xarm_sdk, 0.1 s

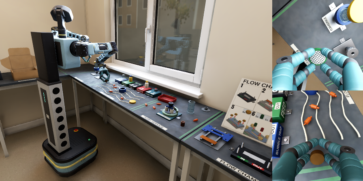R 368 -147 41, -21 -67 -72, -96 29 0, 0, tips 19 -5 131, 19 8 130, -19 21 131, -19 -23 131. L 390 194 185, 0 0 -100, 72 -70 0, 10, tips 19 13 130, 19 -13 130, -19 -12 130, -19 13 130. Base. Camera -646 -1346 505, 73 59 -35, 64 -77 3
right.set_servo_cartesian([367.9, -147.2, 41.1, 179.8, -44.2, -107.0])
right.set_gripper_position(0)
right.move_thumb(18.8, -4.7, 130.6)
right.move_index(18.6, 8.5, 130.1)
right.move_middle(-18.6, 20.8, 131.1)
right.move_ring(-18.6, -23.1, 131.3)
left.set_servo_cartesian([389.9, 194.2, 185.4, 180.0, -0.1, 45.8])
left.set_gripper_position(79)
left.move_thumb(19.1, 13.3, 129.8)
left.move_index(18.6, -13.2, 129.8)
left.move_middle(-18.6, -12.5, 129.6)
left.move_ring(-18.6, 13.2, 129.6)
base.move(0.0, 0.0, 0.0)

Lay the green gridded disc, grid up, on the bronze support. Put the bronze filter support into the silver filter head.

right.set_servo_cartesian([370.3, -136.0, 70.2, 176.0, -40.9, -97.0])
right.move_thumb(18.8, -2.8, 129.7)
right.move_index(18.6, 5.2, 128.7)
right.move_middle(-18.6, 14.8, 129.2)
right.move_ring(-18.6, -16.9, 130.1)
left.set_servo_cartesian([389.7, 194.1, 185.5, 180.0, -0.1, 45.8])
left.set_gripper_position(0)
left.move_thumb(18.1, 7.8, 127.7)
left.move_index(18.6, -3.9, 126.1)
left.move_middle(-18.6, -3.1, 125.5)
left.move_ring(-18.6, 3.8, 126.0)
base.move(0.1, 0.2, 0.0)
